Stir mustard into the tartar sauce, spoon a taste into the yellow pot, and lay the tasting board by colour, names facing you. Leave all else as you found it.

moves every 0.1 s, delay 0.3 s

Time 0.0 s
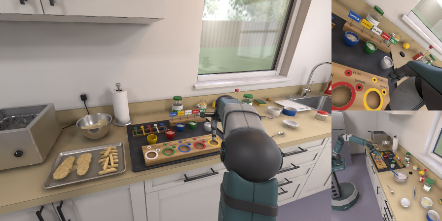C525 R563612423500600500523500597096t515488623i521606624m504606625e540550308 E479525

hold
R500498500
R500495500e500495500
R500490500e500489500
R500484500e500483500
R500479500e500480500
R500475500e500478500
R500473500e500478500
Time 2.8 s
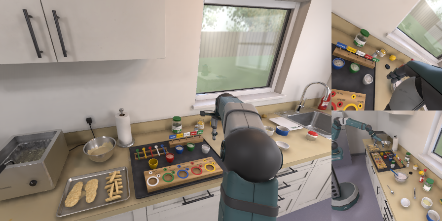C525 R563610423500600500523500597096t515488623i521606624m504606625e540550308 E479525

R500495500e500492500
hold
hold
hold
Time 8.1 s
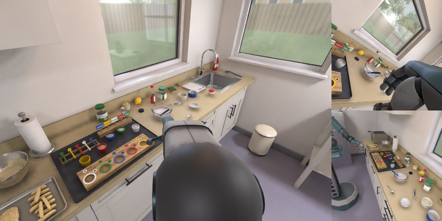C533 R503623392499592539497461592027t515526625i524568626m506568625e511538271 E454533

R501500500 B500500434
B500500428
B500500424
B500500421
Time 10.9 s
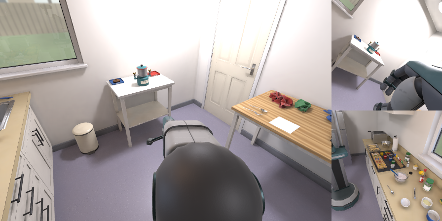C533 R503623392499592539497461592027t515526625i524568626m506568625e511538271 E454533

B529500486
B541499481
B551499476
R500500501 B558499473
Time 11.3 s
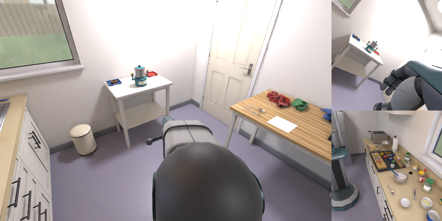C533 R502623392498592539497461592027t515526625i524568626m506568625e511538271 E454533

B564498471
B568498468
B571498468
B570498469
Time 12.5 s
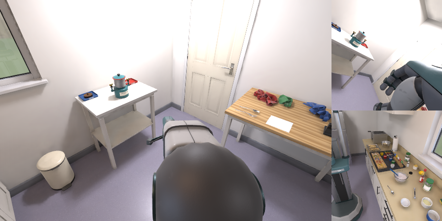C533 R503623391499592539497461592027t515526625i524568626m506568625e512538269 E454533

B505500511
B510500523
R497501501 B516500536
B521501547
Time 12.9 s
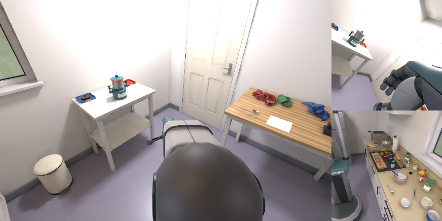C533 R503623392499592539497461592027t515526625i524568626m506568625e510538271 E454533

B525501557
B529501565
R499500501 B532502571
B535502578
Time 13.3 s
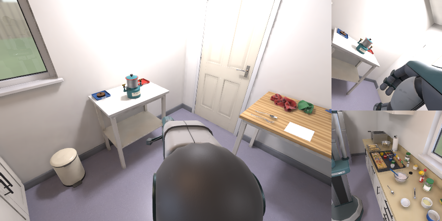C533 R502623391498592539497461592027t515526625i524568626m506568625e511538270 E454533

R499500500 B537503582
R499500499500500500500 B538503584
B538503585
R499500500 B537503582
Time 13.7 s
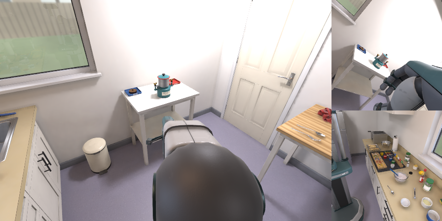C533 R502623392498592539497461592027t515526625i524568626m506568625e512538270 E454533

B536503578
B533502573
B530502566
B527502559
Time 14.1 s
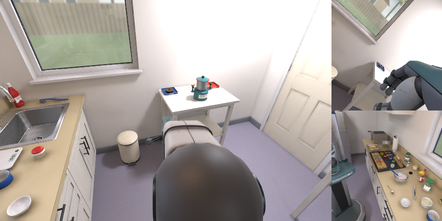C533 R502623391498592539497461592027t515526625i524568626m506568625e512538270 E454533

R501500499 B523501550
B518501538
R501500500 B512501527
B507501515
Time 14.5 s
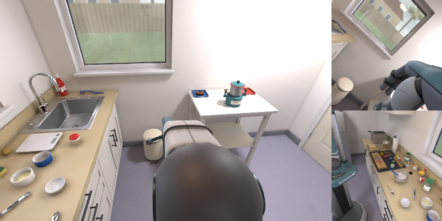C533 R502623392498592539497461592027t515526625i524568626m506568625e512538270 E454533

R502499500
hold
hold
hold
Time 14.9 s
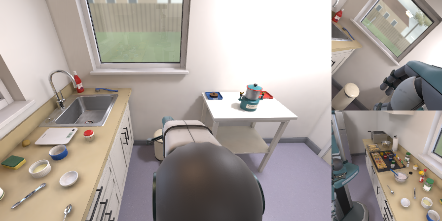C533 R502623392499592539497461592027t515526625i524568626m506568625e511538271 E454533

R499500500
hold
hold
E501500
E512501
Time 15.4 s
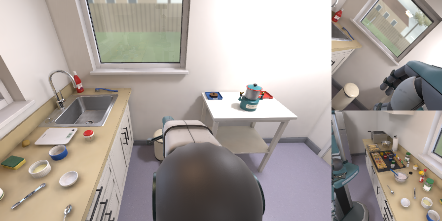C533 R502623392499592539497461592027t515526625i524568626m506568625e511538271 E454533

E534504
E565509
E598514
E627518
E649521
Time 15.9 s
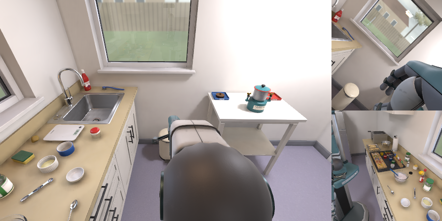C534 R514623391501592539503461592027t515526625i524568626m506568625e514538270 E458534

E662523
E667523
E662523
E648521
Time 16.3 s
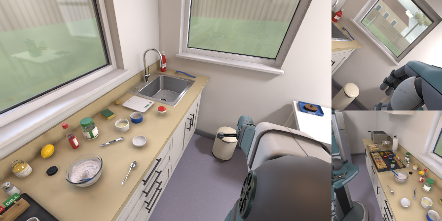C538 R593621365520592533548461578027t515526625i524568626m506568625e533536260 E488538

E626518
E597513
E562508
hold
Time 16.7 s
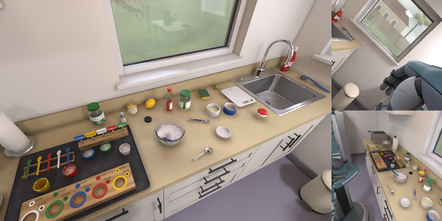C543 R657619280536592514586461532027t515526625i524568626m506568625e546534235 E526543

hold
hold
hold
hold
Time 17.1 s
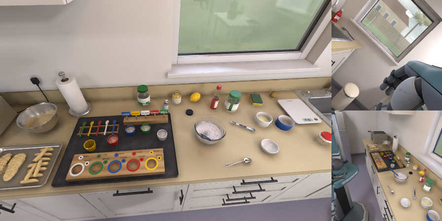C545 R665619237539592503592461508027t515526625i524568626m506568625e545533223 E541545

hold
R498500507500498502500
R496500517500495504500
R492499532499492506500
R487499543499488507500
R483499551499486507500
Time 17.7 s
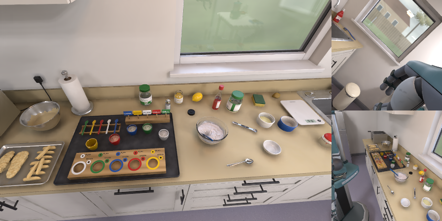C545 R665619238537593504592463509027t515526625i524568626m506568625e545533223 E542545

R481499554499485506500
R478500556499485505500
R476500556499484504500
R474500555499484503500
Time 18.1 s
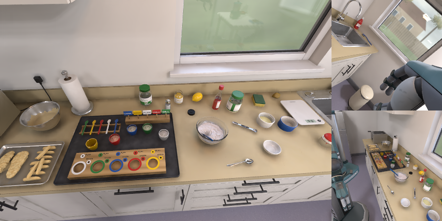C545 R659618255528596507593472525027t515526625i524568626m506568625e544533221 E542545

R473500555499485503500
R471500554500485503500
R469499554499485503500
R466500552499484503500
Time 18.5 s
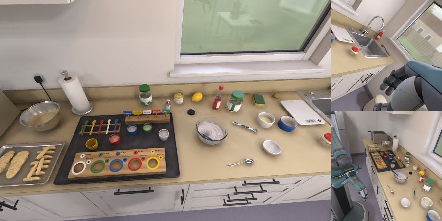C545 R650618276521597510586477545027t515526625i524568626m506568625e545533219 E542545

R465500551498484503500
R463500550498485503500
R462500549498485503500
R460500548498485503500
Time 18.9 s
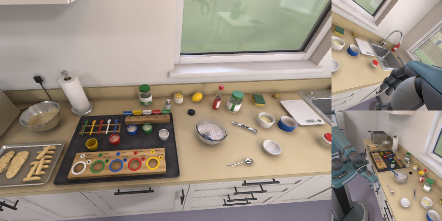C545 R637618296515598511576481563027t515526625i524568626m506568625e548533219 E542545

R458499547498485503500
R457500545498486503500
R455500544498486502500
R455503542498486502500
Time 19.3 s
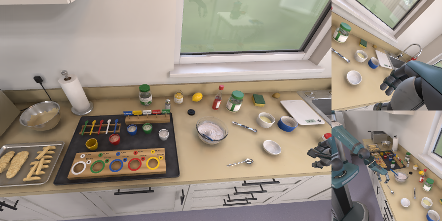C545 R623618314509599510561487578027t515526625i524568626m506568625e552533222 E542545

R455507540497487502500
R457515536496488503500
R461525530496490503500
R471537521497493502500
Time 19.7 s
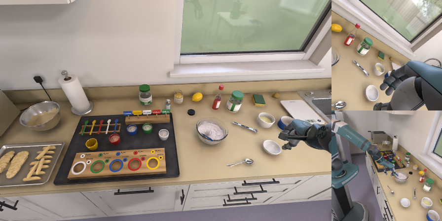C545 R606619331505600507545491589027t515526625i524568626m506568625e556533227 E542545

R482546513498496501500
R491553507499498501500
R496556503
R499558501
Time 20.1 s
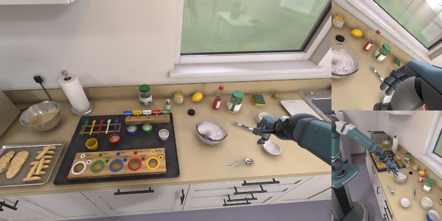C546 R593631341501600502534498594027t515526625i524568626m506568625e560534238 E542545

R499557500500500500500
R500554500499500500500
R500548500
R500539500
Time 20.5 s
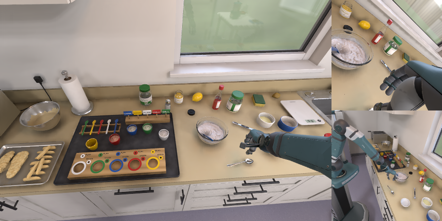C545 R592654342500600501533499594027t515526625i524568626m506568625e564538252 E542545

R500529499
R500515499
hold
R500500500
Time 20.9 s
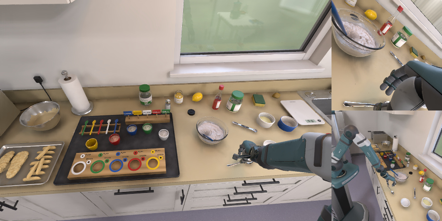C546 R591672342500600500533500595027t515526625i524568626m506568625e569546266 E542545

hold
hold
R500503500
R500507499
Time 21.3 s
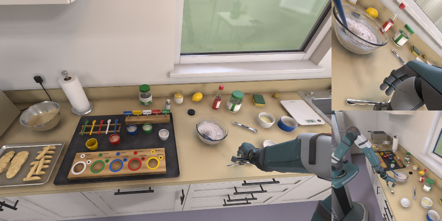C545 R591675342500600500533500594027t515526625i524568626m506568625e570548269 E542545

R499512499
R499515499
R499514499
R500511499500500500500
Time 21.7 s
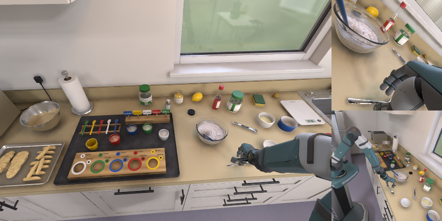C545 R591677342500600500533500594027t515526625i524568626m506568625e570548270 E542545

R500509499
R500508500
R500507500
R500506500
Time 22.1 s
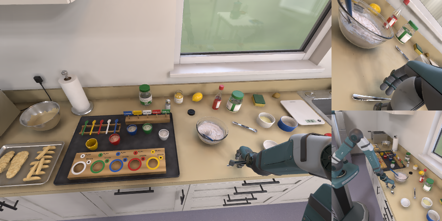C546 R591682342500600500533500595027t515526625i524568626m506568625e571551274 E542545

R500504500
hold
hold
Rt500505500i500494500m500495500
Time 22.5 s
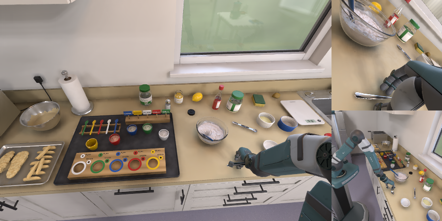C545 R591684342500600500533500595027t515526625i524568626m506568625e572553276 E542545

hold
Rt500506500i500494500m500495500
Rt500507500i500493500m500495500
Ri500494500m500495500
Rt500508499i500493499m500495499
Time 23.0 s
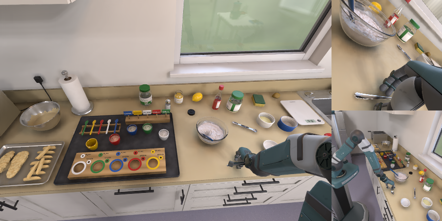C545 R591684342500600500533500594023t515526625i524564626m506564626e572553276 E542545

Rt500510499i500493500m500494500
Rt501510499i500494500
Rt501509499m500498500
Rt501506498i499498499m500499499
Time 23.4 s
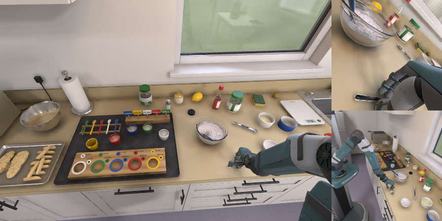C545 R591684342500600500533500595014t515529626i524556626m506559625e572553276 E542545

Rt501511497i499495498m500496498
R501504500t501514496i498493498m500494498
R501503500i499494498
R501501500
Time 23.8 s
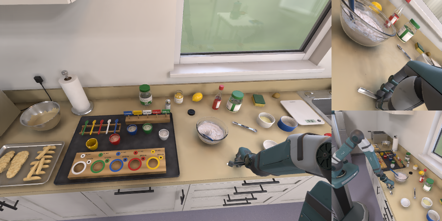C545 R591684342500600500533500595004t515534625i524551626m506555625e572553276 E542545

R501498500i499494498
R501493500
R500485500m500496498
R500477500
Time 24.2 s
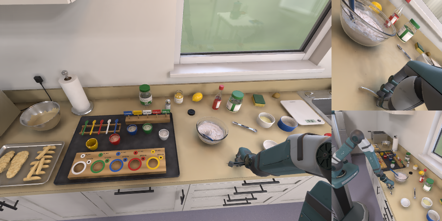C545 R591684342500600500533500594000t515537624i524549625m506553625e572553276 E542545

R500474500
R500475500
R500482500
R500491499
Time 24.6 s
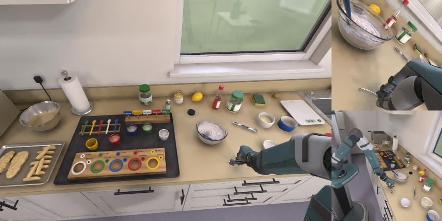C546 R591679342500600500533500595000t515537625i524549625m507553625e571550272 E542545

hold
hold
hold
R500493500
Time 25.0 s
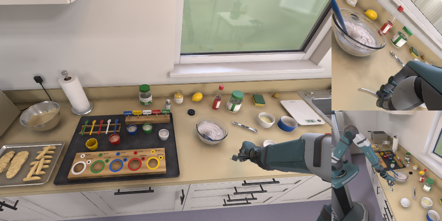C545 R591671342500600500533500595000t515537625i524549625m507553625e569546266 E542545

R500483500
R500468500
R500456500
R501448500t502511496i498496498m499495497
R501445500
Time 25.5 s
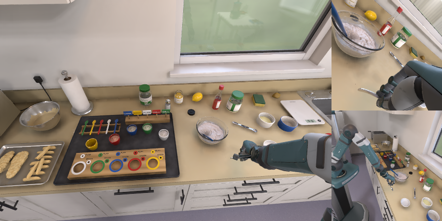C546 R591668341500600500533500595000t515537625i524549625m507553625e568544264 E542545

R501445500
R502446500
R511450501500502500500i500498499
R521457502500505500500
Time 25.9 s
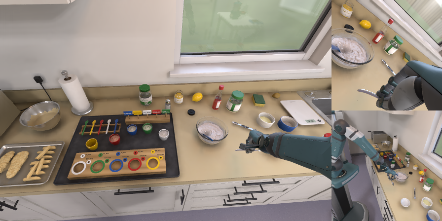C545 R591648342500600500533500594000t514536625i523548625m506552624e563538250 E542545

R534469504499507501500
R545479505499509500500
R551489505500509500500
R551495504500509500500
